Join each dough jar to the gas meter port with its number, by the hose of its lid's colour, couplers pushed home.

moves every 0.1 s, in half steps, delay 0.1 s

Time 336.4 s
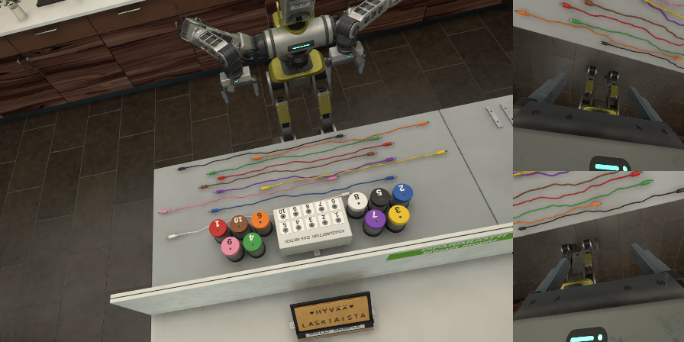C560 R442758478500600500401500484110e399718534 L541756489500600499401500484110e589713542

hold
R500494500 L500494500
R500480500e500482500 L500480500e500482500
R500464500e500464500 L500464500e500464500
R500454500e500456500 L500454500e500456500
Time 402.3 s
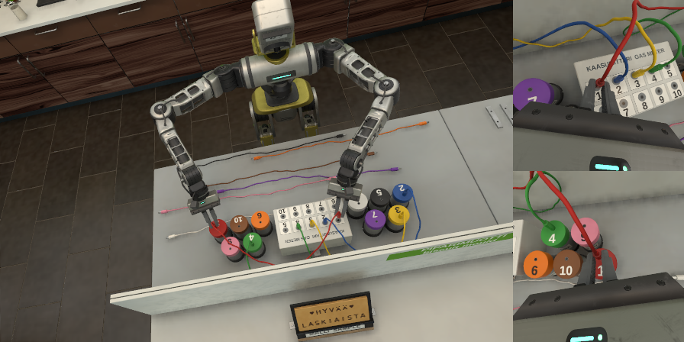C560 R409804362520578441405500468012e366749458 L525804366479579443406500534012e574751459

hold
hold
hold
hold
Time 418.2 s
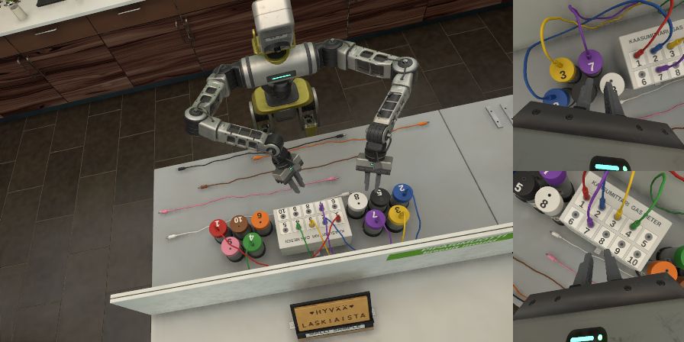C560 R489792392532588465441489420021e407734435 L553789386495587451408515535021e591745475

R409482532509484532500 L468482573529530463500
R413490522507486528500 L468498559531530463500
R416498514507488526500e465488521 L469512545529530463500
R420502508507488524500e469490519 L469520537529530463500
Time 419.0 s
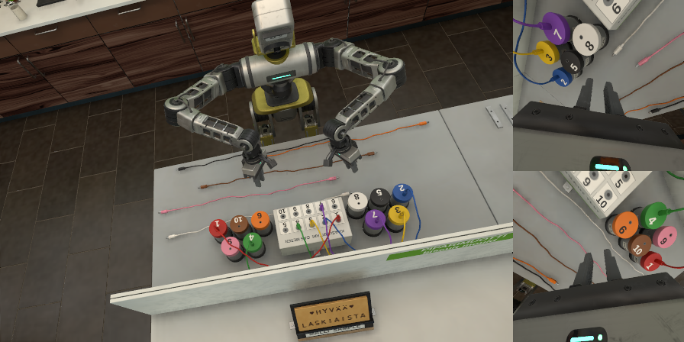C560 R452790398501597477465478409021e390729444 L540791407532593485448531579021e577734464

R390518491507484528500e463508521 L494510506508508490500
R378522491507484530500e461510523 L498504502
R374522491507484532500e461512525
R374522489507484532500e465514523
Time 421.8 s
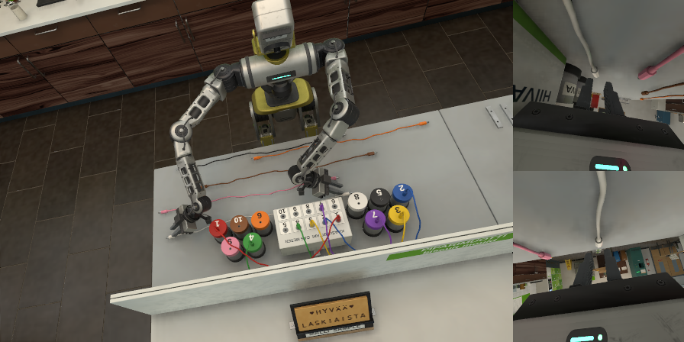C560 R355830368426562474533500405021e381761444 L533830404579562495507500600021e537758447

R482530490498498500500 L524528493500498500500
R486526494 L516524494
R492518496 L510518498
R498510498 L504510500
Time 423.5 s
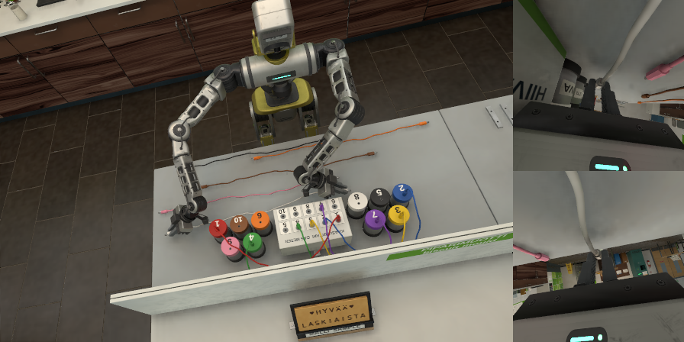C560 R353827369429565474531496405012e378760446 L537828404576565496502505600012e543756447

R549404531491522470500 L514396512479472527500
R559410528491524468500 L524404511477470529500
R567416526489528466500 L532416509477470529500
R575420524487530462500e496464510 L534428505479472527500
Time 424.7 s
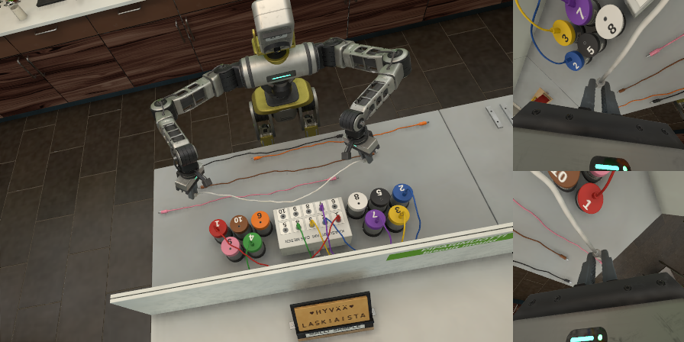C560 R397774382482596480459474413012e372739454 L555775406528595487433529569012e582729471

R589456462487526466500 L549450447473468531500e517498520
R594464447487526466500e547482467 L552460431475468531500e506500506
R596474433487526466500e555484462 L552470421475468529500
R594482423489524468500 L546484421477474523500
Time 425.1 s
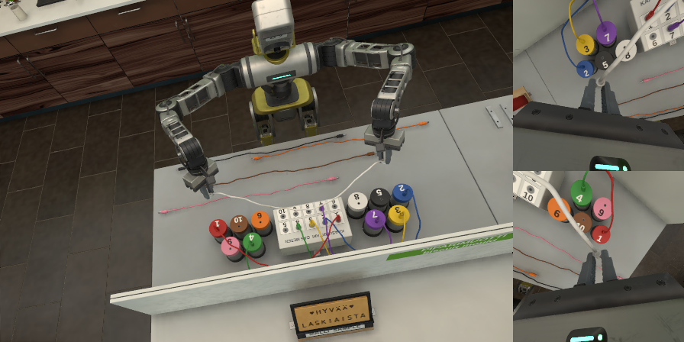C560 R416764375502596473436481425012e380736448 L566764395510596472413521544012e586729475

R590490418489522470500 L540492425481480519500
R590492416489520472500 L534496425484482518500
R592496419489520474500 L530498423484482518500
R600500435493516476500 L516502426485482520500
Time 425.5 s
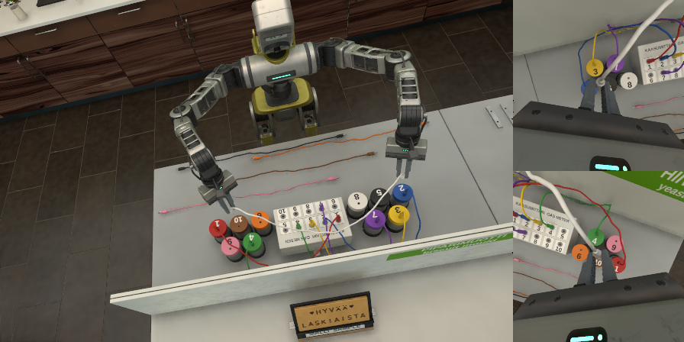C560 R437761358519591464421493439012e397735438 L575762379499592460404511526012e582732469

R607504455497510480500 L498508436489484522500
R612512485502502484500 L465516461498492518500
R614518513506496488500e562502492 L438522488504500512500
R611520537510488494500 L430520508508506506500
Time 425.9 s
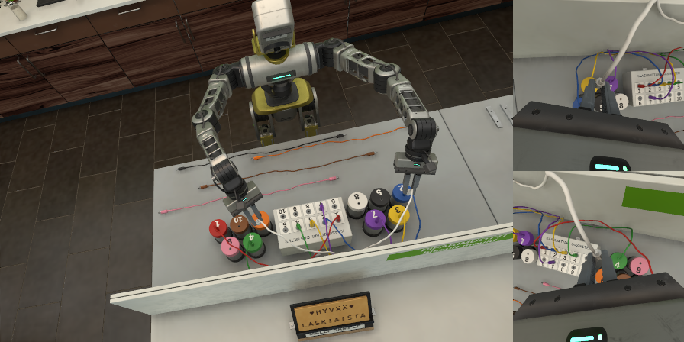C560 R461762348530587461416505445012e417736433 L575763366490588453401497515012e572735460

R607522553512484498500 L433520518510508504500e506500504
R602526559512484498500 L431522524510508504500e510496504
R594530559510484498500 L431526528508508504500
R573538554500488498500 L439538532500508502500
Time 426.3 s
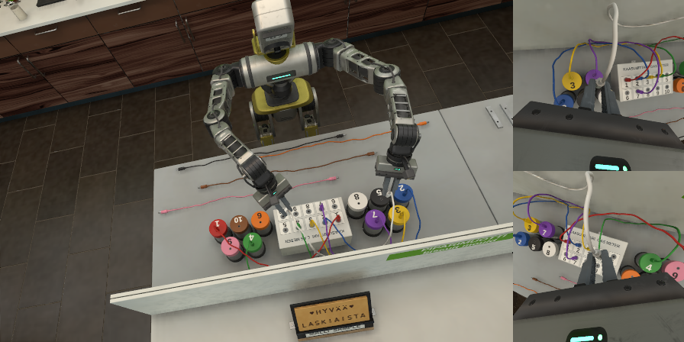C560 R484767359536589472422512438012e426737432 L560768368485590459402492519012e573736461

R547546547488492496500 L451550535490506500500
R529556545482496496500 L459558537482504498500
R517566544474498495500 L469566539474504497500
R511576542468498495500e434526504 L479578539470502497500
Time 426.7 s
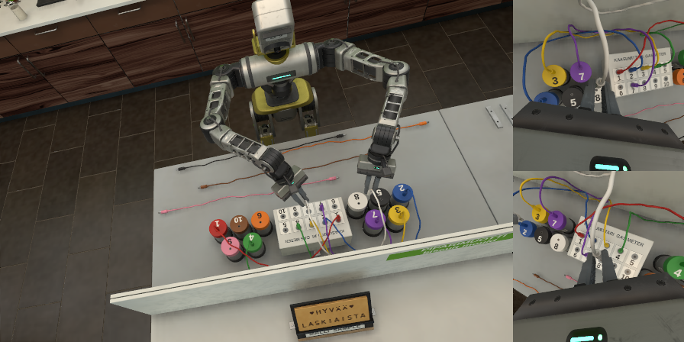C560 R496777370540586469427509433012e419743431 L548778376484587454403494523012e583740467

R507588534478498497500e454532505 L485588530476502497500
R504596518490498498500e482538500 L490596516488502500500
R500588504 L498586506
R500564500 L500564502500500500500
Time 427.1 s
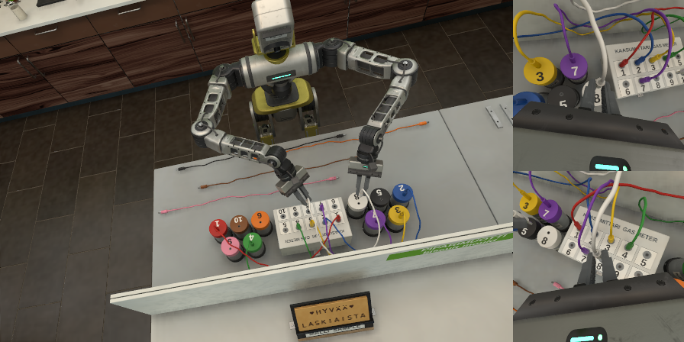C560 R498796376542579456427500431012e409750432 L545797382485579440403500525012e592749475

R500534502 L500534502
L500512500
hold
hold
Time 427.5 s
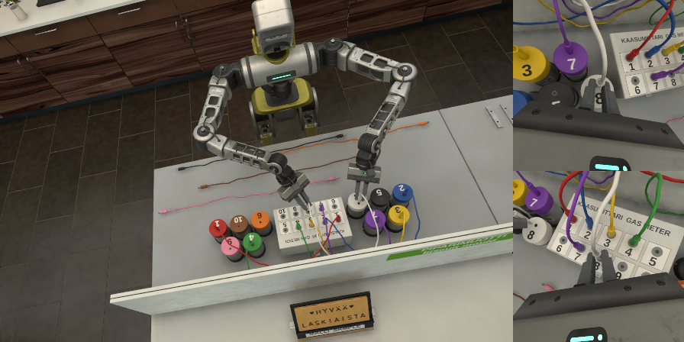C560 R498805377542579456427500431012e409755432 L545806382485579440403500525012e592752475

hold
hold
R500508500 L500508500e498496498
R500516500 L500516500
R500520498500502502500 L500518500
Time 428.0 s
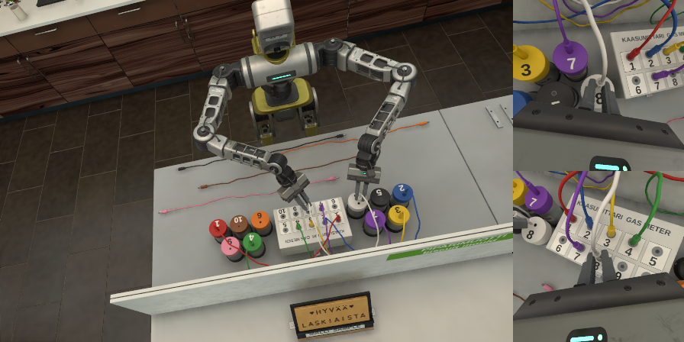C560 R497806377542579456427500431012e409755431 L545807382485579440403500525012e592752475

R500518498 L502518500502500498500
R498526498502500502500 L502526500504500498500
R494536498506500502500 L504538500508498498500
R492548496508502506500 L506550500510498498500
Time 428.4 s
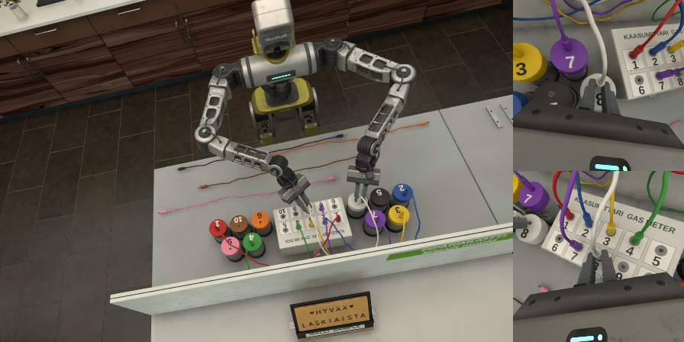C560 R498809376542579455427500431012e410757431 L545810381485579440403500525012e591753474

R490554496508502508500 L508556502512500498500
R490564494510502508500 L510566502514500498500
R488572494512502510500 L510574502516498496500
R488564494 L510568502
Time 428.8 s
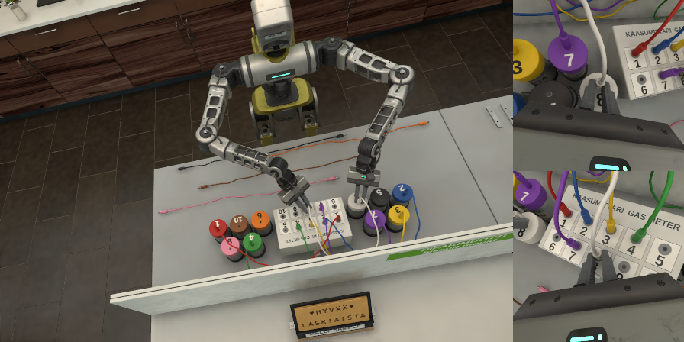C560 R498811376543579456427501432013e411759431 L545812381484579441403499525012e591755473

R490562494 L510566502
R492544496508502508500e508504498 L508548502510498498500
R494526498504502506500e500496500 L504528502506498498500
R498508500502500504500e498490500 L502512502502500498500
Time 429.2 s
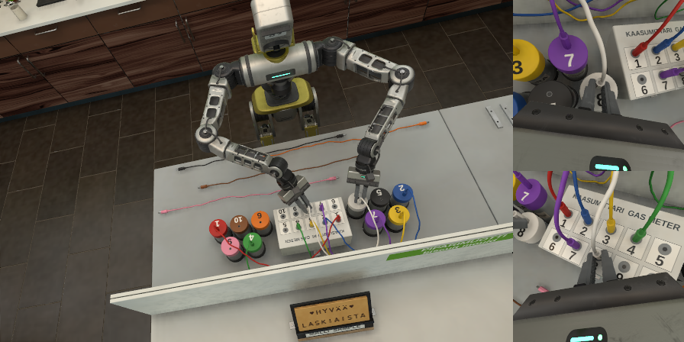C560 R498811376543579455427501432012e410759431 L545812381485579441403500525012e591755473

R500494502498500502500 L500498502498500500500
R500490502 L500494502
hold
hold
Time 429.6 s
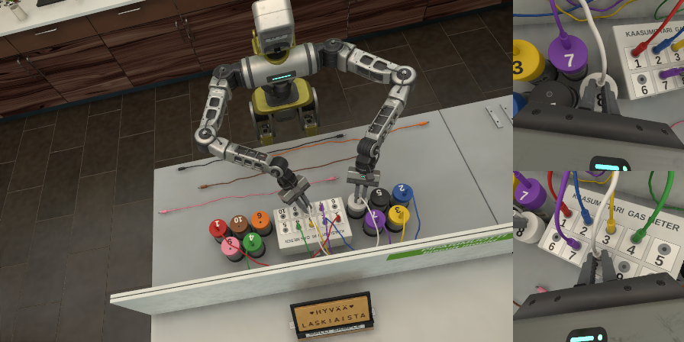C560 R498811376542579455427500432012e409757431 L545812381485579441403500525012e592754474

R500490502498500500510 L500494502498500500510
R500490502498500500509 L500494502498500500509
hold
hold
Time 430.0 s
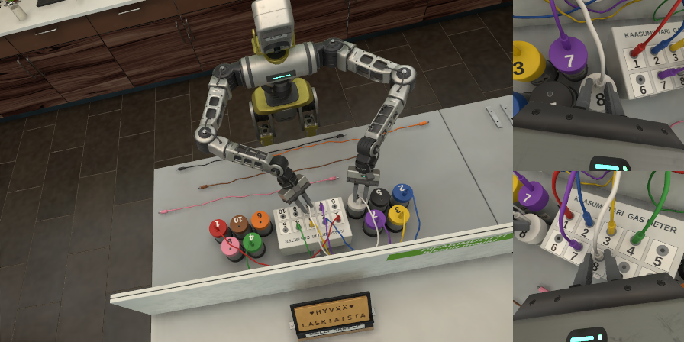C560 R498809377542578454427499432021e410756431 L545810382485579440403500525021e592754474

R494494504 L502492506
R488472514 L503472520
R471452529502498506500 L501448538504504494500
R451440545506492514500 L498432558512510484500e511452522
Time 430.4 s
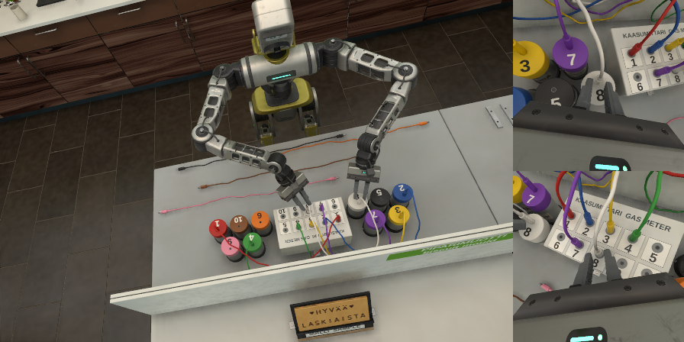C560 R496805379542579455427499432021e408755432 L545806385485579440403501525021e593753476

R432438554509488524500 L492432568521516479500
R418444564513484534500 L488444572525520475500
R412456564515482538500e457448525 L486460570527524471500
R410470556515482536500e461458525 L486476572529526465500
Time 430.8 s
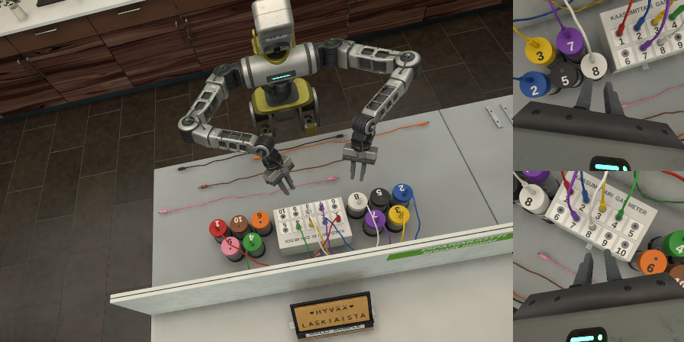C560 R480792391529589464435490424021e398745436 L544793399492589454408512538021e595743480

R413484546513484532500e465472523 L486490572531526463500
R415494540511486530500 L488502570533526463500
R417500534511488528500 L490512566533526465500
R419506528511488526500 L492518564533526465500
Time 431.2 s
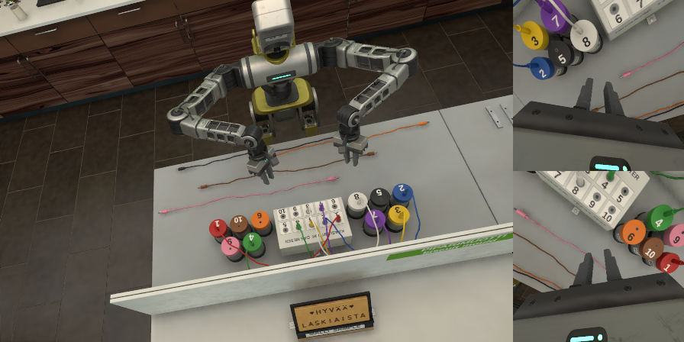C560 R461789400511596473448483417021e389739441 L541791414511596475423524559021e590736476

R421510524509488524500 L492524562533526465500
R421514522509488522500 L492526558531526465500e461486467
R411518524509488526500 L497520544523520473500e467488475
R395522527511486530500 L499508520
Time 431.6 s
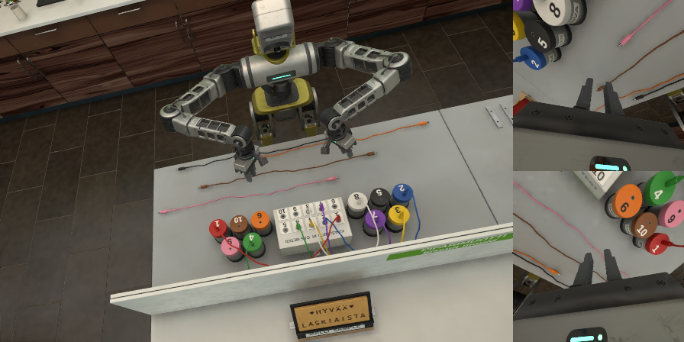C560 R444791405495598480459480411021e382739446 L539796427533594494443525578021e582733469

R383524529513486534500e453504539
R379524529513484534500 L500500500500500500500
R379524529511484534500
R377522529511484534500
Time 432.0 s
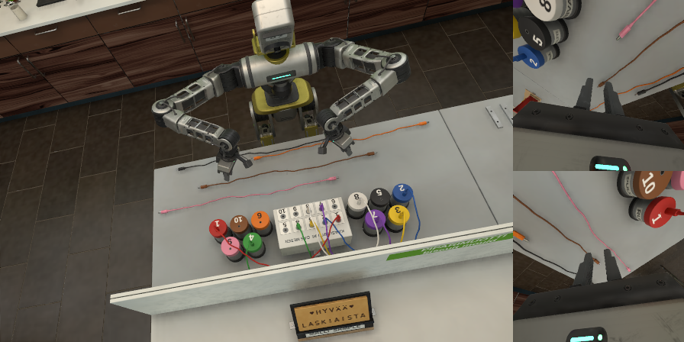C560 R418796411473595487475480405021e372740454 L539797429535593495445525580021e581732468

R379522529513484534500
R379522529513484534500
R389520527511486532500 L498508512506504492500
R405518523509488528500e473518543 L495520534519514481500
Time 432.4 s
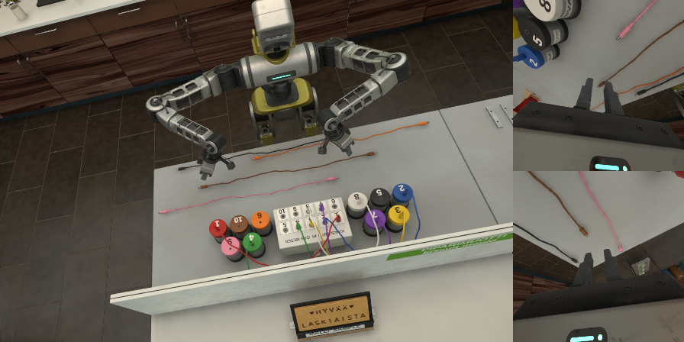C560 R392801417451587490491484402021e362746464 L539797429536593496445525580021e581732468

R419520524507488524500e477512543 L495530554527522471500
R425524528507488522500e479522543 L494538566529526467500
R429530538507490522500 L492546576531526465500e433498460
R431538550507490524500 L490552584531524465500e425502458
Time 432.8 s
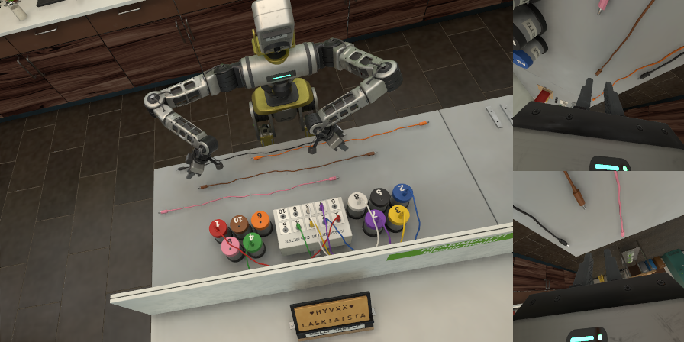C560 R374806423437577490503490401021e356750475 L538804441555583505464518592021e573733462

R438550560507490522500 L490558590527522469500e427528458
R450558571507490520500 L491564594523518475500
R464562577506492516500 L491568592517514480500
R478564579504494514500 L490568586512510486500
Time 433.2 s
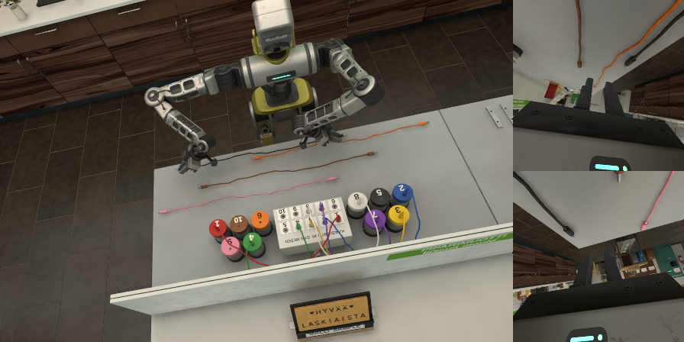C560 R361817437426567489512496401021e351757488 L536817461574567510482505598021e557739452

R486558570504496510500e495500522 L490560572508506492500
R491544554504498506500e496496508 L495546554506504494500
R495528534502498504500e498498502 L497528534
R500512514e498500498 L498512514
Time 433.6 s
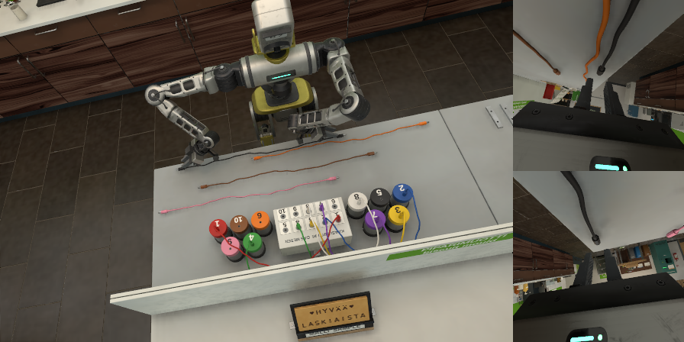C560 R358828451422562488515500401021e350758494 L534829475578561510487500599021e546752448

hold
hold
hold
R488508494500502500500 L514506496
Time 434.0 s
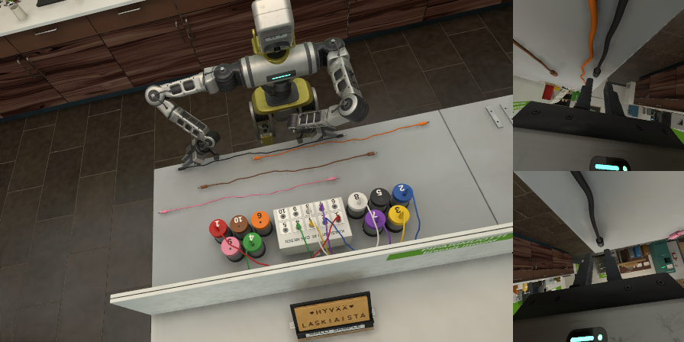C560 R358829452422561488515500401021e350758494 L534830476578561510487500599021e545754447

R476516487 L528514493
R476524487500502498500 L530522495
R480528491 L524526497
R484526496500502500500 L514524498
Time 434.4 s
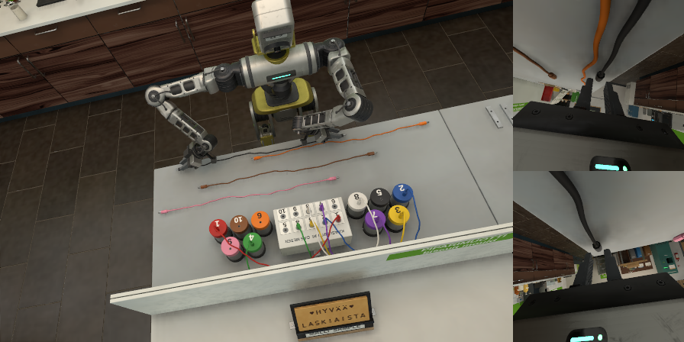C560 R354833450422562489513500401021e350758494 L539833475578562510487500599021e548755448

R490518498 L508518500
hold
R500502500 L502502500
hold
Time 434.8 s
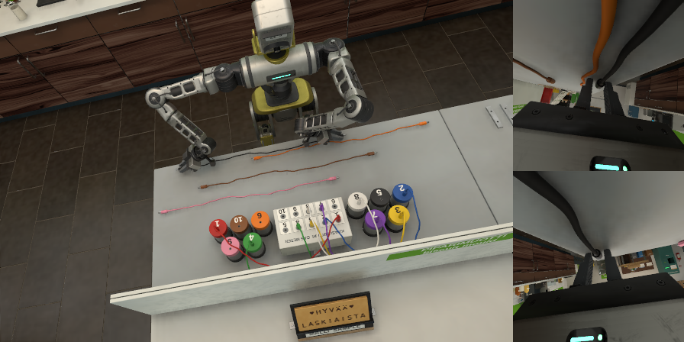C560 R352836449422562490513499401021e351759492 L540836475578562510487500599021e549757448

hold
R500500500502500500479 L502502500500500500479
hold
hold
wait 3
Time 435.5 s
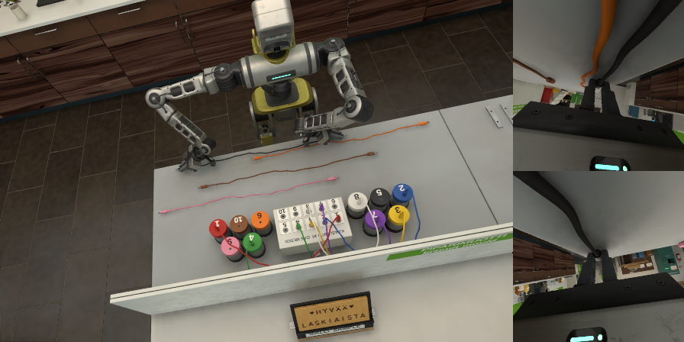C560 R352836449422562490513500401012e351759491 L540836475578561510487500599012e549757448

R504482484498500498500 L500486484498498502500
R511464466496502494500 L499466464496496504500
R519446449496506492500 L497444446494494508500
R524432435494508488500 L496430432492492510500
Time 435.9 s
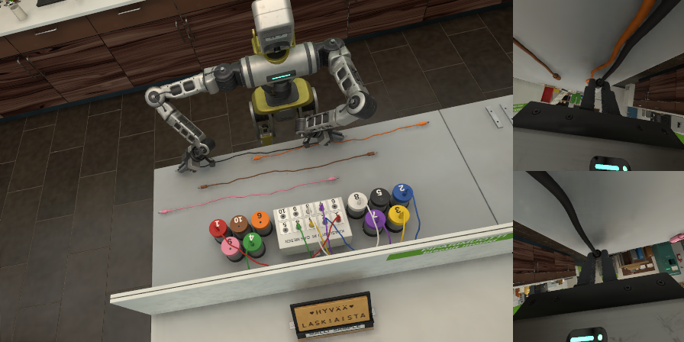C560 R354831444424564490511498401012e351758492 L540831470577563510485502599012e552753449

R532420431492510484500 L500420428488488514500
R542414435491514480500 L508412430482484517500
R553412447487518476500 L518406440475478521500
R561412460485522470500 L525406453473474525500e582430570
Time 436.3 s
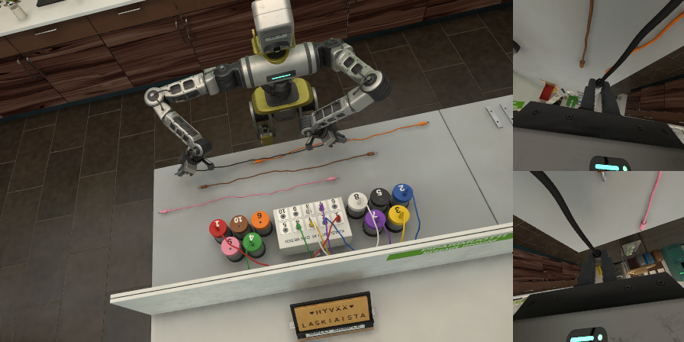C560 R362813430432573493502491400012e352757487 L541813455567573510474511596012e563737455

R569414472483524466500 L529416467473474527500e580446578
R573416478481526463500 L529426477475474525500
R577416482481528461500 L526434483475476523500
R579416482481530461500 L527434481475476523500
